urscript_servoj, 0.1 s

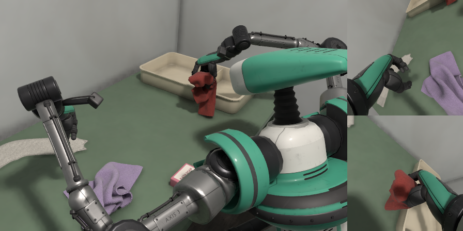R joints 150 39 -95 109 94 -70 47, 558 -26 137, 1 1 -100, 89 45 1, 23, tips 15 29 124, 24 66 125, 6 67 125, -10 40 65, -21 40 58. L joints 130 109 -65 103 112 -94 -23, 403 504 148, 1 -1 -100, -91 41 -1, 34, tips 15 -23 124, 23 -72 126, 6 -71 125, -10 -40 66, -21 -39 60. Torso joints 44. Base. Camera -281 637 644, 72 -46 -52, -51 -86 6
servoj([2.6181, 0.6893, -1.6662, 1.9061, 1.6358, -1.2166, 0.8173]) # right
rq_move(194) # right
set_thumb([0.015, 0.029, 0.124]) # right
set_index([0.024, 0.066, 0.125]) # right
set_middle([0.006, 0.067, 0.125]) # right
set_ring([-0.010, 0.040, 0.065]) # right
set_little([-0.021, 0.040, 0.058]) # right
servoj([2.2735, 1.9092, -1.1397, 1.7948, 1.9610, -1.6484, -0.4062]) # left
rq_move(165) # left
set_thumb([0.015, -0.023, 0.124]) # left
set_index([0.023, -0.072, 0.126]) # left
set_middle([0.006, -0.071, 0.125]) # left
set_ring([-0.010, -0.040, 0.066]) # left
set_little([-0.021, -0.039, 0.060]) # left
set_torso([0.044])
set_base([0.000, 0.000, 0.0000])

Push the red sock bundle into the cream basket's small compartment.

servoj([2.6126, 0.7836, -1.6894, 1.8654, 1.6558, -1.2023, 0.6735]) # right
rq_move(196) # right
set_thumb([0.015, 0.030, 0.124]) # right
servoj([2.2740, 1.9100, -1.1391, 1.7948, 1.9611, -1.6493, -0.4067]) # left
rq_move(166) # left
set_thumb([0.015, -0.022, 0.124]) # left
set_middle([0.006, -0.072, 0.125]) # left
set_ring([-0.010, -0.040, 0.067]) # left
